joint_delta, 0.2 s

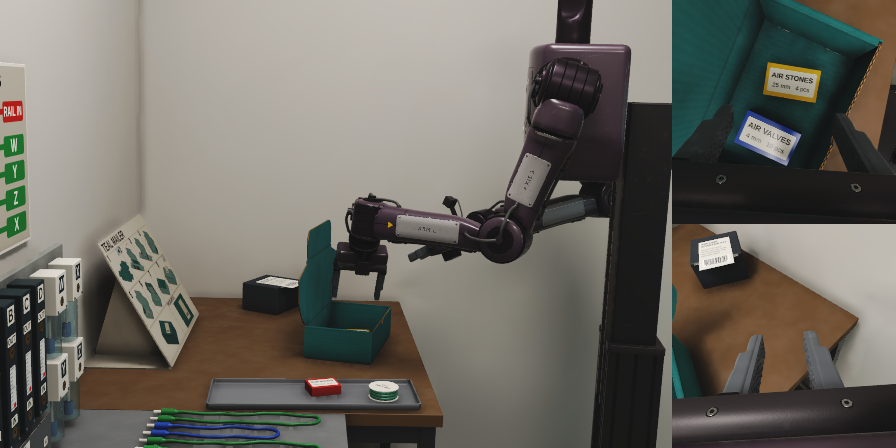R joints -32 15 -35 119 66 -21 2, 374 -244 178, 75 -43 -50, -50 -87 0, 34. L joints 15 -2 -14 81 -66 -70 7, 493 -4 131, 16 -33 -93, -96 -28 -6, 87. Torso joints 939. Base. Camera 204 1823 589, 18 -97 -16, -98 -19 3

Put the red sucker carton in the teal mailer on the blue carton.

R501500500500500499500500 L459543538567482498521496 B500500500
